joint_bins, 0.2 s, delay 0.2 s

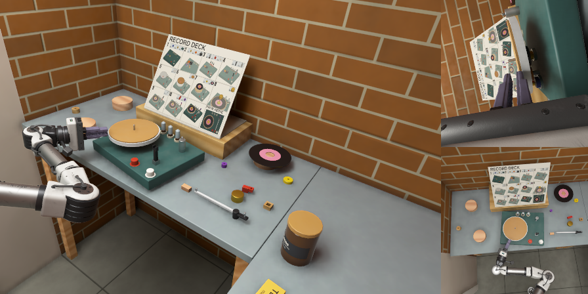R joints 81 74 -96 131 -14 -111 -5, 692 -275 117, 49 -87 -8, -4 7 -100, 9. Torso joints 621. Base. Camera -321 -693 719, 85 -1 -52, 4 -100 8

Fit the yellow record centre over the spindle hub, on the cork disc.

128 128 128 128 128 128 128 22 128 128 128 128
